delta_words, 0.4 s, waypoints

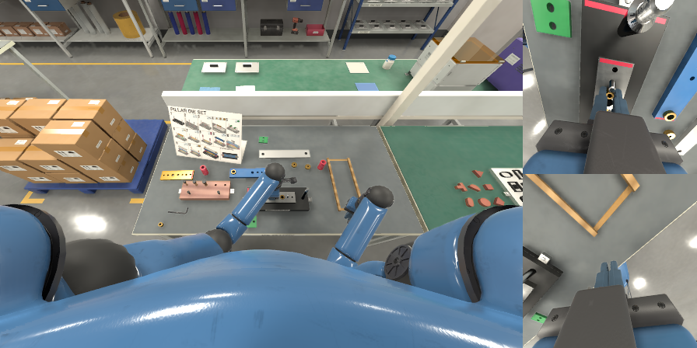R 382 751 220, 0 100 1, 82 1 -58, 5. L 52 790 332, 0 100 -1, 0 1 100, 15. Base. Head 0 60. Camera 848, 0 87 50, 100 0 0

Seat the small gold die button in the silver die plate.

R right 0 open 3 L down 4 close 14 B500500500
